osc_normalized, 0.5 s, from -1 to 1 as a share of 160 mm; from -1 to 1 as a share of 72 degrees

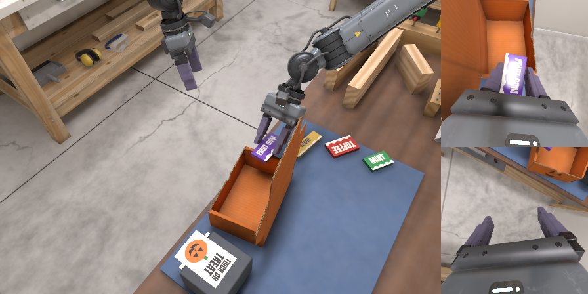R 383 65 1030, 5 31 -95, 82 53 22, 94. L 397 310 924, 63 -2 -78, -4 -100 0, 47. Base. Camera 883 565 1596, -48 -41 -78, -60 80 -5

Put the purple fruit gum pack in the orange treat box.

[0.000, 0.000, 0.000, 0.000, 0.000, 0.000, -1.00, 0.639, 0.162, -0.143, -0.002, 0.000, 0.231, 0.08, 0.000, 0.000, 0.000]
